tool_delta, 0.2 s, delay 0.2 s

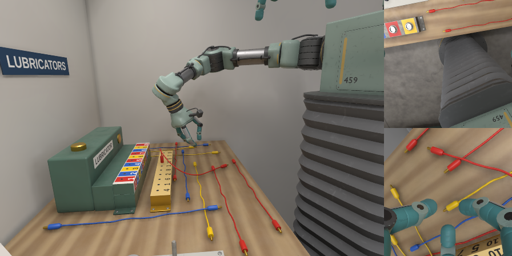R 1 254 846, 41 89 21, -80 46 -39, 28, tips 0 -23 146, 19 11 146, -19 11 146. L 196 -134 489, 0 100 0, -41 0 91, 142, tips 0 82 147, 71 -41 147, -71 -41 147. Base. Camera 384, -1 23 97, 100 3 0

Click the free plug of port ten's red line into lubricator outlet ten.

R536469579534498497501t500501500i500500500m500500500 L500500500500500500500 B500500500
